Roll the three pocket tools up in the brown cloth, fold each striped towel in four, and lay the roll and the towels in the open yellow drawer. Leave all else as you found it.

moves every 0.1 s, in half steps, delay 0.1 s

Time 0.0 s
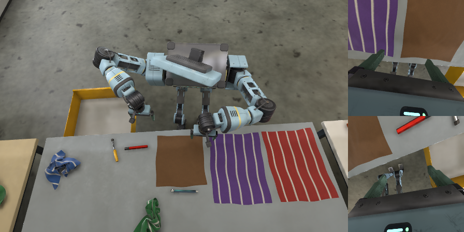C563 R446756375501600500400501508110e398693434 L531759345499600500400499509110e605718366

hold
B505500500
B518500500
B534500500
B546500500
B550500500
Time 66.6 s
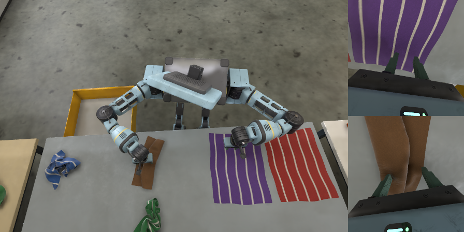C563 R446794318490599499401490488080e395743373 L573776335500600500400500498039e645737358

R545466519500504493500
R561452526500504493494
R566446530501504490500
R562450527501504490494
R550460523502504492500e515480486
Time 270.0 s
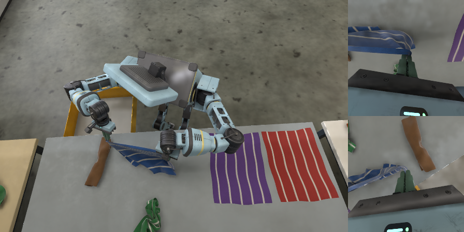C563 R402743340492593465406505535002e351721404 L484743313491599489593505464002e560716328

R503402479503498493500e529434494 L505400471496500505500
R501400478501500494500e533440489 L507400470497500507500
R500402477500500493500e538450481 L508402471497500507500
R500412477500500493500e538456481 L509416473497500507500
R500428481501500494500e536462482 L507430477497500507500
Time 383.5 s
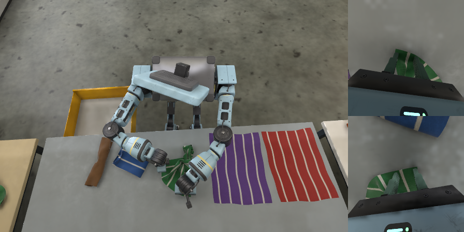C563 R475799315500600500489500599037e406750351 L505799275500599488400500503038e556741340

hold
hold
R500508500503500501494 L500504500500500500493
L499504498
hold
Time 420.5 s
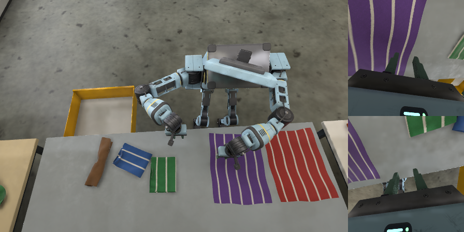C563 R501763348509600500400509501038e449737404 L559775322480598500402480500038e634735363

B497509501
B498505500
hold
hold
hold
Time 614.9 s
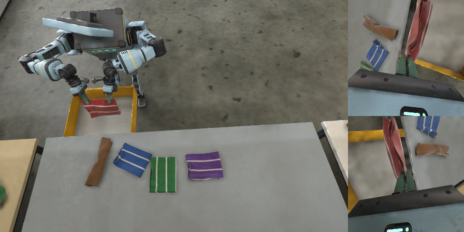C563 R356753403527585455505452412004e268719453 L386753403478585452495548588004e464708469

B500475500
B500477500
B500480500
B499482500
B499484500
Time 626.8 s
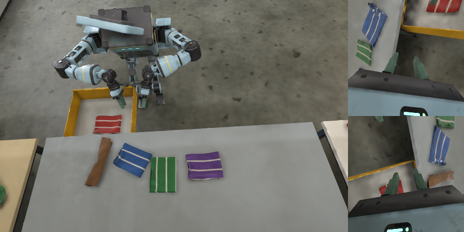C563 R413773408528580447505444417038e321731452 L443773408478580444495556583040e524719471

B501539500
B500538500
B500537500
B501535500
B501534500
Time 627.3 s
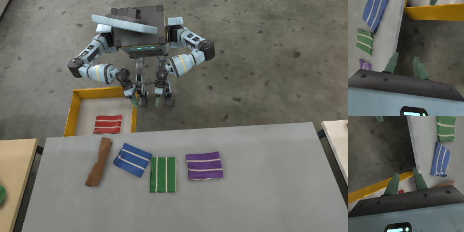C563 R434773409528580447505444417038e342731453 L464773409478580444495556583040e545719472

B501533500
B500531500
B500529501
B500527501
B501524500
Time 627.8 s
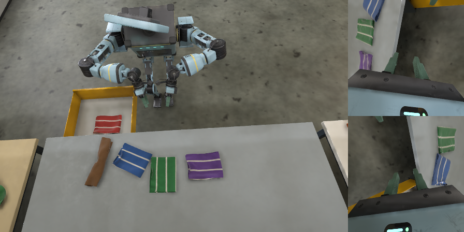C563 R451773410528580447505444417038e358731454 L480773410478580444495556583040e561719473

B501522500
B500520500
B500518500
B500515500
B500512500
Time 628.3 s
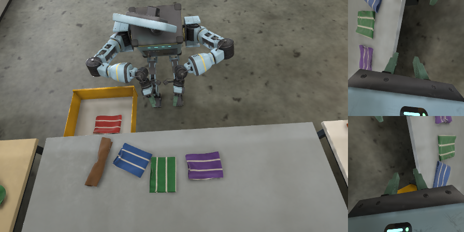C563 R461773410528580447505444417038e369731454 L491773410478580444495556583040e572719473

B500509500
B500507500
B500504500
B501502500
B503503500
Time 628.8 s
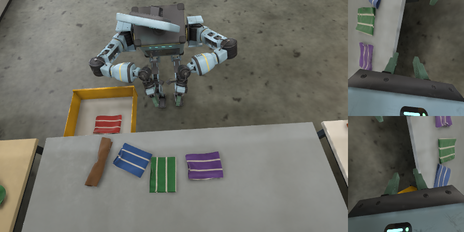C563 R464773410528580447505444417038e372731454 L494773410478580444495556583040e575720473

B507508500
B511514500
L503502498500500500500 B515519500
B519523500
L500500500 B522527500
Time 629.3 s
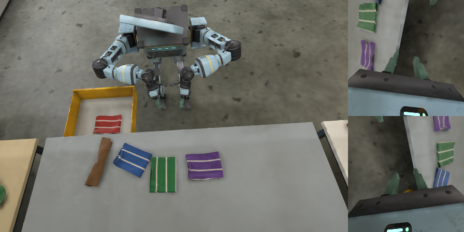C563 R472773404528580447505444417038e380731448 L502773404479580444495556582040e583719467

B525530500
R502500499 B527533500
B529535501
B530536501
B531536500
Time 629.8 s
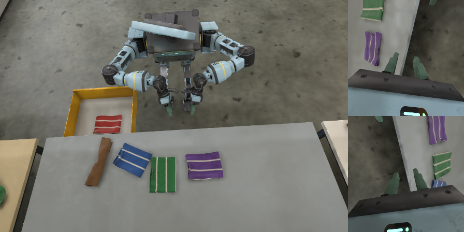C563 R491773390528580447505444417038e399731434 L521773390479580444495556582040e602719454

B530537500
B530536500
B529535500
B527532500
B524529500
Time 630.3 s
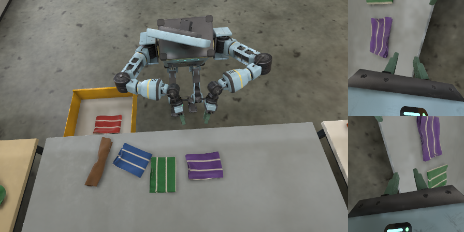C563 R511773375528580447505444417038e419731420 L541773376479580444495556583040e622719439

B521526500
B518522500
B515518501
B511513501
B506508500
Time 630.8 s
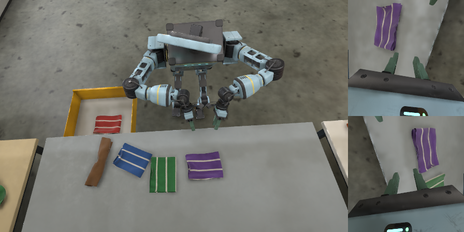C563 R524773367528580447505444417038e431731411 L553773367479580444495556583040e634719431

hold
hold
hold
hold
hold
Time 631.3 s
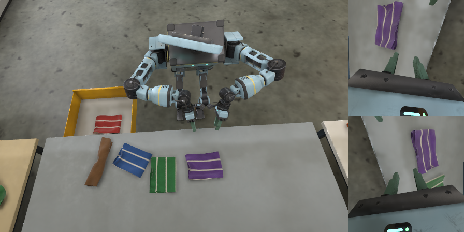C563 R524773367528580447505444417038e431731411 L553773367479580444495556583040e634719430

hold
L500500500
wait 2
R499504472 L500504474
R498508444 L502508447
R498512421498500501500 L502512423
R496512411 L501512415497500499500e465512475
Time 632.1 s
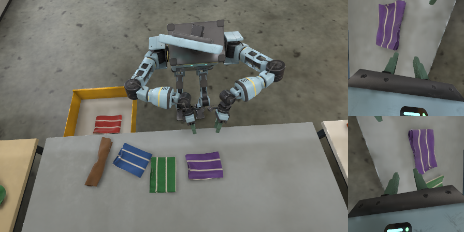C563 R524774359528580447505444417038e434733410 L554774359479580444495556583040e631722427

R495514402497500499500 L501512407
R495514397e541510486 L502512402
R497514398497500499500 L502516402
R497510405 L502514409497500499500
R497510419 L502512423
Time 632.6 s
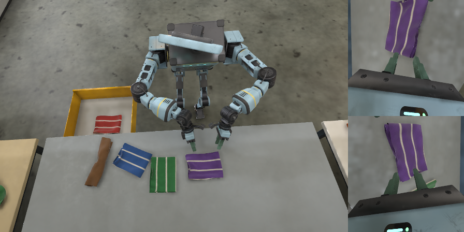C563 R524778332528580446505443418038e445737406 L554778334479580444495557582040e618728419

R497508436497500499500 L500506436
R500504462 L500502462
L500502488
hold
hold
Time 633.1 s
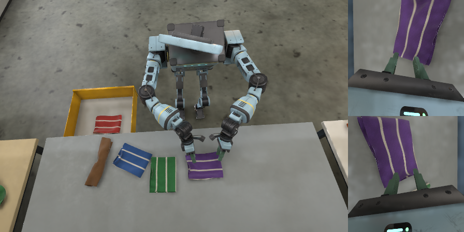C563 R524779321529579446505442419038e452739405 L554779323479579443495558582040e611732416

R491516486 L494514487
R486532474 L489530474
R484542467 L484542467
R485540469 L485540469
R489534479 L489536479
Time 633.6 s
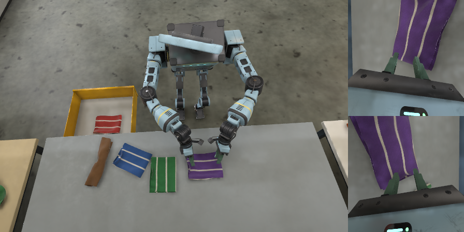C563 R521786315528579446505442419038e455744405 L551786317479579443495558582040e603738414

R495528489498500501500 L495530489
R497522495 L500522496
R499520498 L501520497
R502516499 L501516497e498504501
R500514500e500500500 L500514500
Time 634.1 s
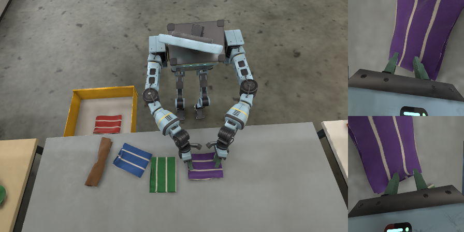C563 R520793313528579445505442419038e456748404 L550793315479579443495558582040e600742413

R499506503 L499508503
R501504509500500500503 L499506510
R500506526502500499503 L497504525500500500500
R497506544 L499504543
R497504556 L497504556
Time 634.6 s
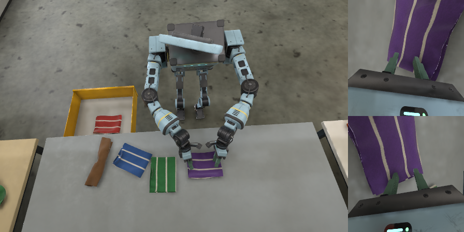C563 R520793317529579445505442419040e451746405 L550794319479579442495558581040e606740414

R496504561 L496504561e550474516
R497504559 L496504561e542474514
R497504556 L496504557e534480512
R497506556 L496504557
R497506556 L496504557
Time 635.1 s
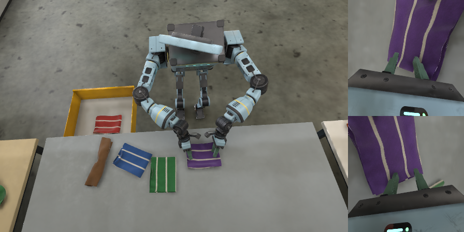C563 R519793332529578445505441419041e438745408 L549794334479579442495558581040e617734418

R497506559e469492510 L497504559
R497506559 L497504559
R497504559 L497504559
R498506558 L496504557
R497506556 L495502555e518490510
